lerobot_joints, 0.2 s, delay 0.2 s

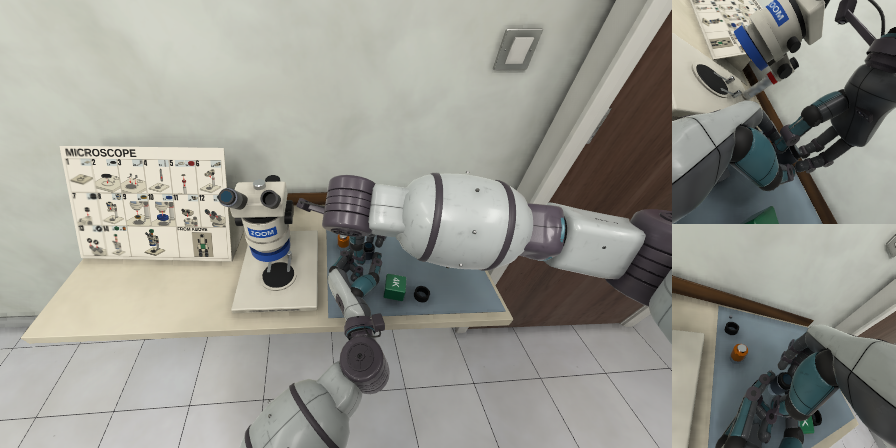R joints 99 37 -83 116 36 -108 107, 693 -106 846, 1 -4 -100, 81 -59 3, 47, tips 21 24 153, 34 92 155, 9 91 154. L joints 38 10 -49 107 112 54 -16, 690 -105 823, 81 -58 2, -58 -81 1, 12, tips 23 -36 153, 23 -82 155, 9 -55 79. Torso joints 398. Base. Head -3 43. Camera 232 -4 1354, 73 -4 -68, -5 -100 0
{"right_j1.pos": 98.9, "right_j2.pos": 36.9, "right_j3.pos": -82.6, "right_j4.pos": 116.2, "right_j5.pos": 36.0, "right_j6.pos": -108.0, "right_j7.pos": 106.7, "right_grip.pos": 39, "right_thumb_x.pos": 21.1, "right_thumb_y.pos": 24.3, "right_thumb_z.pos": 153.1, "right_index_x.pos": 34.0, "right_index_y.pos": 91.7, "right_index_z.pos": 154.5, "right_middle_x.pos": 9.2, "right_middle_y.pos": 91.3, "right_middle_z.pos": 154.0, "left_j1.pos": 37.9, "left_j2.pos": 10.2, "left_j3.pos": -49.3, "left_j4.pos": 106.5, "left_j5.pos": 112.3, "left_j6.pos": 54.3, "left_j7.pos": -15.5, "left_grip.pos": 10, "left_thumb_x.pos": 22.7, "left_thumb_y.pos": -36.3, "left_thumb_z.pos": 152.8, "left_index_x.pos": 22.9, "left_index_y.pos": -81.6, "left_index_z.pos": 154.9, "left_middle_x.pos": 8.7, "left_middle_y.pos": -55.3, "left_middle_z.pos": 78.6, "t1.pos": 397.8, "forward.pos": 0.0, "left.pos": 0.0, "turn_left.pos": 0.0, "pan.pos": -3.1, "tilt.pos": 42.7}

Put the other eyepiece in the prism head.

{"right_j1.pos": 98.9, "right_j2.pos": 36.9, "right_j3.pos": -82.6, "right_j4.pos": 116.2, "right_j5.pos": 36.0, "right_j6.pos": -108.0, "right_j7.pos": 106.7, "right_grip.pos": 27, "right_thumb_x.pos": 21.2, "right_thumb_y.pos": 32.6, "right_thumb_z.pos": 153.1, "right_index_x.pos": 34.0, "right_index_y.pos": 83.0, "right_index_z.pos": 154.5, "right_middle_x.pos": 9.2, "right_middle_y.pos": 84.3, "right_middle_z.pos": 154.0, "left_j1.pos": 37.9, "left_j2.pos": 10.2, "left_j3.pos": -49.3, "left_j4.pos": 106.5, "left_j5.pos": 112.3, "left_j6.pos": 54.3, "left_j7.pos": -15.6, "left_grip.pos": 0, "left_thumb_x.pos": 24.4, "left_thumb_y.pos": -56.3, "left_thumb_z.pos": 146.8, "left_index_x.pos": 26.0, "left_index_y.pos": -61.7, "left_index_z.pos": 149.0, "left_middle_x.pos": 8.8, "left_middle_y.pos": -55.3, "left_middle_z.pos": 78.5, "t1.pos": 397.9, "forward.pos": -0.1, "left.pos": 0.1, "turn_left.pos": 0.0, "pan.pos": -2.9, "tilt.pos": 42.8}
